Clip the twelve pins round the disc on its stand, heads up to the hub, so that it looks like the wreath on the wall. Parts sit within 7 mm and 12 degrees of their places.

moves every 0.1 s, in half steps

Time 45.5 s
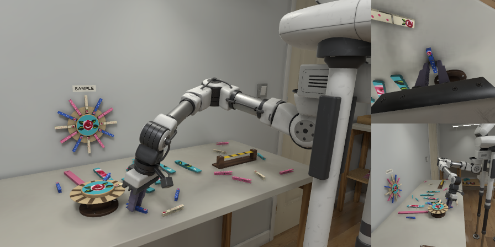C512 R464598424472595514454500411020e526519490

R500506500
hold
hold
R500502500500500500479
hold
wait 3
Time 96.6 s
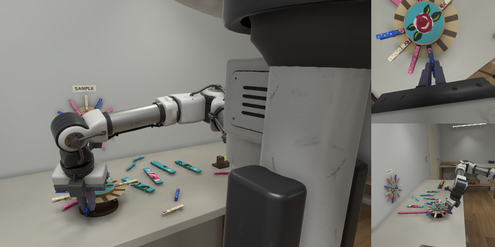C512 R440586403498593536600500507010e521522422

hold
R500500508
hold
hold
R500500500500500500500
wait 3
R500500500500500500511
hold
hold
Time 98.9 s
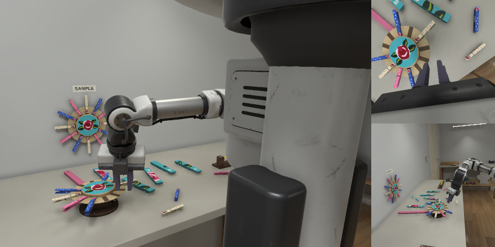C512 R463579417493594533599504510020e554521419

R618500571495494505500
R619500574
R619500574498496500500
R620500572499496496500e598524432
R622500572502496492500
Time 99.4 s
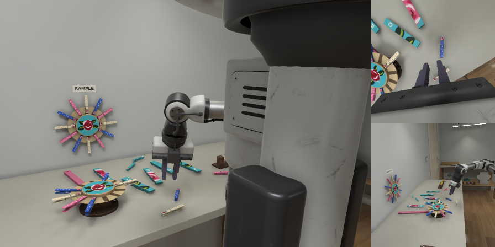C512 R489579433489595529599507514020e587528403

R621500574502498490500
R621500574503498488500
R623500575503498488500
R623500575503496488500
R621500574502496492500
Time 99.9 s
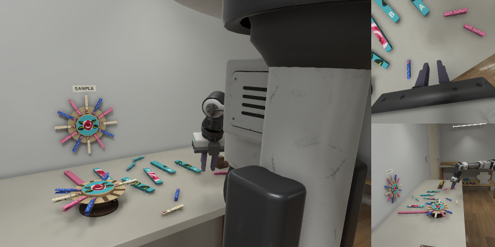C512 R523579453497595531599497517020e601529389

R620500572501496496500
R620500572500496498500
R620500572500496500500
R618502571501494502500
R616508571501494504500
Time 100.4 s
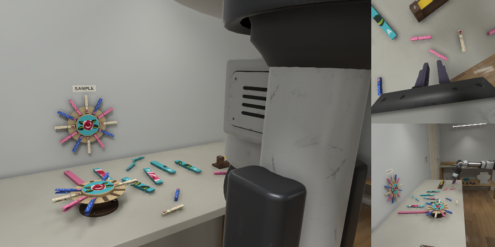C512 R553579471497595531598497521020e607532381

R607518565501496504500
R594532559499496504500
R570546543500496502500
R543552527
R517538513502498500500
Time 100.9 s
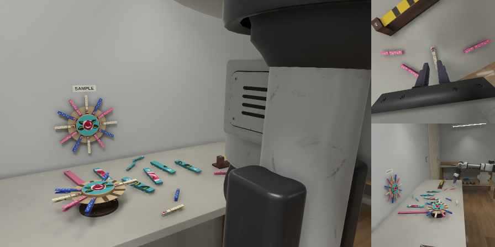C512 R574588484493595530597500524020e607539381

hold
hold
hold
hold
R498514501
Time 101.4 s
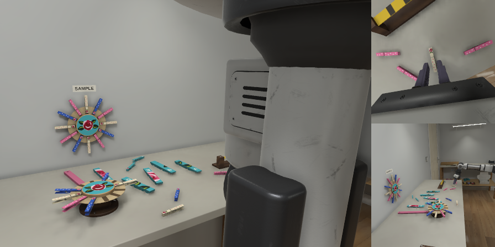C512 R575590484492595530597500525020e607540381

R497530505498500500500
R497542505
R498540501
R500530498
R500516500
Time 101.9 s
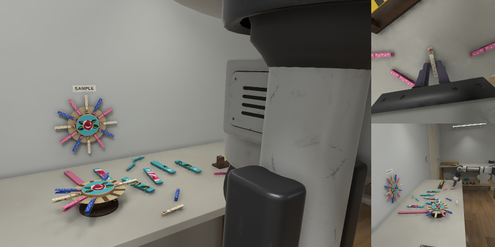C512 R574597485492595529597500525020e607544382

hold
R500502500
hold
hold
R500502500500500500480
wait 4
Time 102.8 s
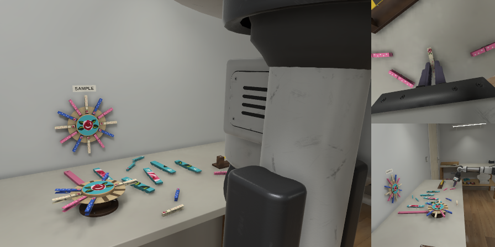C512 R574598485492595530597500525009e607544382

hold
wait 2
R498470500e500490502
R493436496500498500500e502474500
R472412480500496498500e502462499
R448418460499494496500e504454493
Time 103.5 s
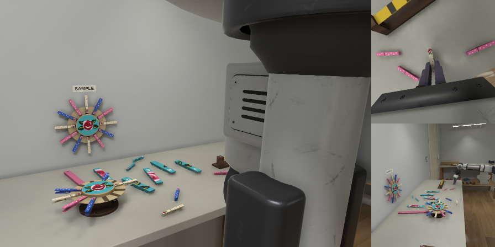C512 R572589483493595530597499526009e607541382

R420436442500494494500e508458485
R402464430500492494500
R394480423500492492500
R392496421500492492500
R390500420500492492500
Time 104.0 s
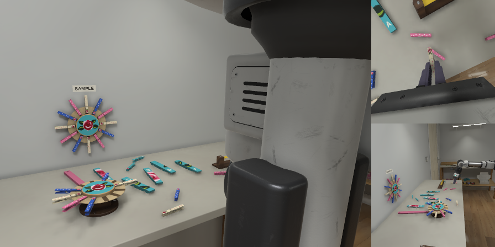C512 R552579468497595530595493531009e608532380

R389502418501492494500
R389500418500492498500
R389502418500492500500
R388502420499492504500
R386500419499490506500
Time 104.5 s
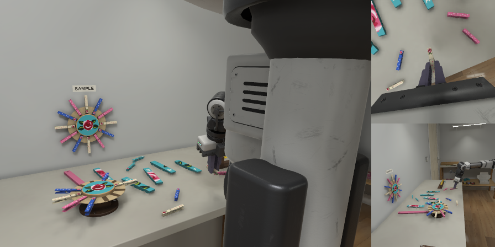C512 R521579446498595531592490538009e603528387

R387500417498490510500
R387500417498490510500
R387500417496490509500
R385500417496488509500
R387500415496488507500
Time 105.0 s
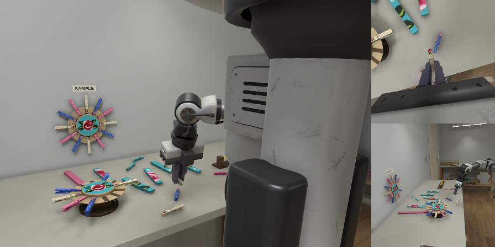C512 R493579426488595528589497546009e590526401

R389500418497490505500
R390502420497492503500
R390504420498492501500
R398508424500492500500
R410516434500492500500
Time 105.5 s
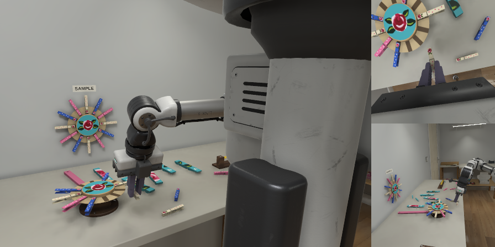C512 R466580406484595526585500552009e561521417

R436532453500494500500
R464544472500496502500e448526516
R486532490
R497514497
hold
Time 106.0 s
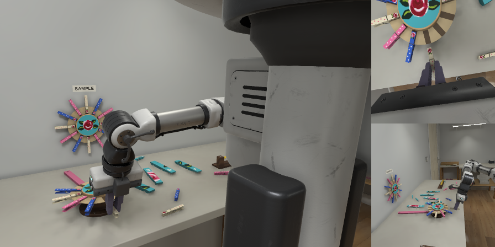C512 R456586399483595526584500555009e548524421

hold
hold
R499500504500498498500
R500500506500496500500
R498500510500496500500
R496500509
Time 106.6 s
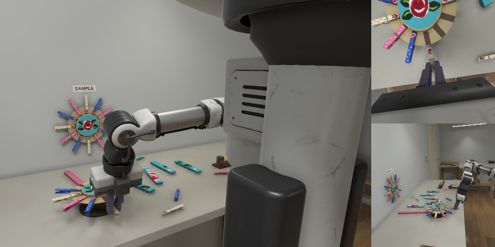C512 R456587400482595525582500557009e549525421

R494498509
R494500509
R493500511
R493500511
R494500509
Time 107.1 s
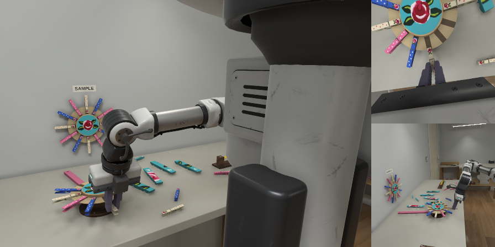C512 R455586403483595525582500557009e548525422

R493500511
R490502514
R489502518
R486502521
R486502521
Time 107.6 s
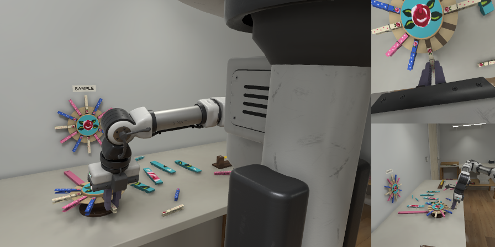C512 R453586404483595525582500557010e548525422

R490500514
R490500514
R490500514
R490500514
R493500513
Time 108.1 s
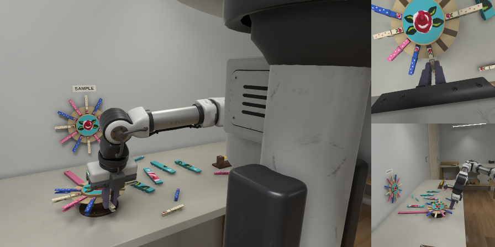C512 R452586407483595525582500557010e547525422

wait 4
R500500500500500500500
hold
hold
hold
R500500500500500500511
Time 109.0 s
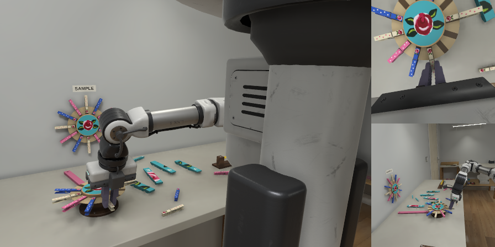C512 R451587407483595525582500557009e547525422

hold
hold
hold
hold
hold
R510476509
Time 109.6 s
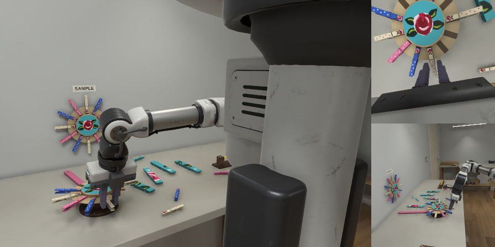C512 R451586407483595525582500557020e546525422

R526454521502496500500
R557456542502492500500
R587476557500490500500
R606490568500488498500
R614496572503488495500
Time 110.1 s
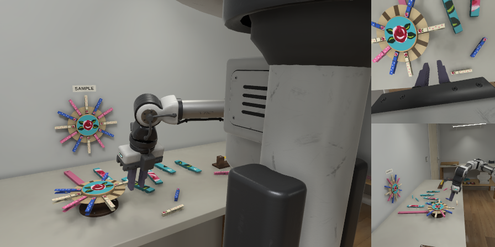C512 R467579418481595524578499562020e567524415

R616498573506488491500
R617500575507488487500
R619500576508488484500
R621502576509488482500
R619500576509488482500
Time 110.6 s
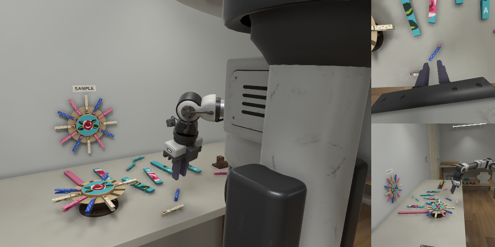C512 R500579438490595529570486570020e591525400

R618500578506488485500
R617500575501488490500e551518447
R616500573497488497500e546524448
R612500572493486504500e541530453
R612500572491484510500e533532459
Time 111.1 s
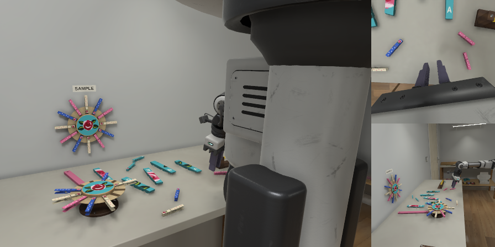C512 R528579457490596526561486578020e603529386

R610504571490484514500e524540471
R608508569490484516500
R599518565492486516500
R589532556495486513500
R564546541498488508500
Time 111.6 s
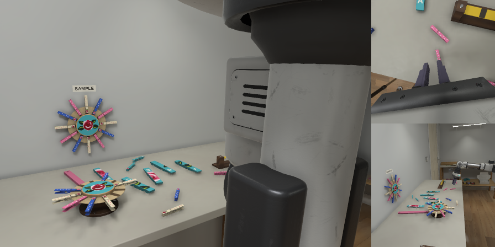C512 R552582471475595517552499585020e607539382

R539552526499492504500
R515536512500496502500
R505516503500498500500
hold
hold
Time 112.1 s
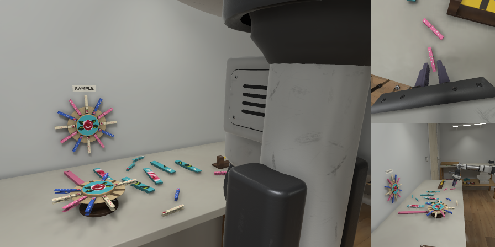C512 R557590474473595515548500587020e606543383

R494514499
R488530499
R490542499500502498500
R496540499
R500528498
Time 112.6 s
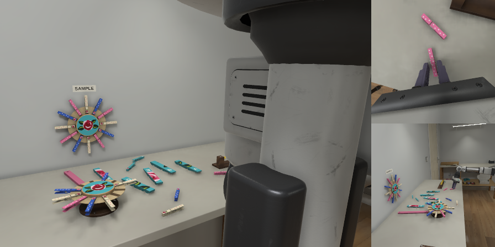C512 R555597474474595515549500587020e606546383

R500516500
hold
hold
R500502500
hold
hold
R500502500500500500480
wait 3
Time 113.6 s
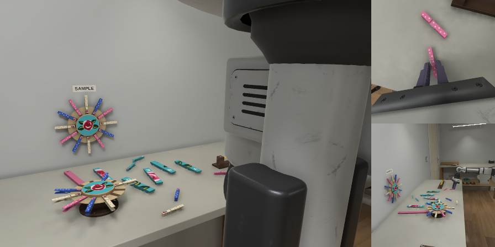C512 R555598474474595515549500587010e606547383

hold
hold
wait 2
R498468500
R493434496
R472412480503498495500
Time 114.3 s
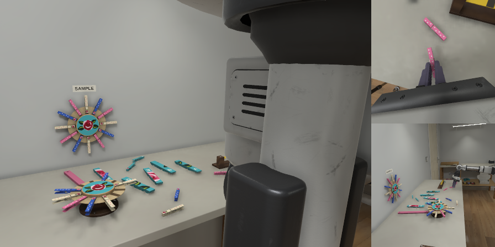C512 R554590474474595516549499587009e606544383

R444418461507498489500
R418440442511500482500
R402464430512502476500e495452505
R394484423512502476500e485456517
R392492423514500479500
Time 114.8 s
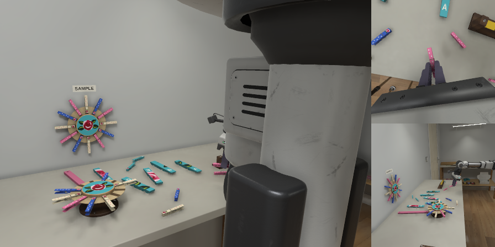C512 R535579460489596524548484586009e606532383

R390498422512500486500
R386500419508498494500
R385502419501498504500
R383502416495496511500
R381500416489494520500
